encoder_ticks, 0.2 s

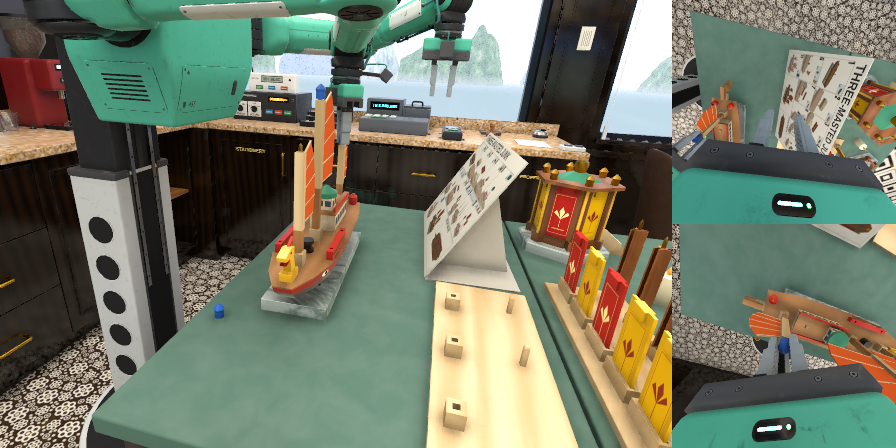R joints 95 -4 -97 104 93 -83 76, 379 149 1057, 0 -3 -100, 53 -85 2, 17. L joints 91 55 -79 101 -87 102 -42, 586 319 1168, 0 0 -100, 100 3 0, 30. Torso joints 732. Base. Camera 586 -742 1200, -22 91 -36, 97 25 4
3124,2002,940,3234,3103,1105,2913,17,3084,2672,1154,3195,1055,3204,1572,30,732,0,0,2048

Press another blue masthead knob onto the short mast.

3131,2001,948,3233,3111,1097,2913,0,3085,2672,1154,3197,1056,3205,1574,30,733,0,0,2048
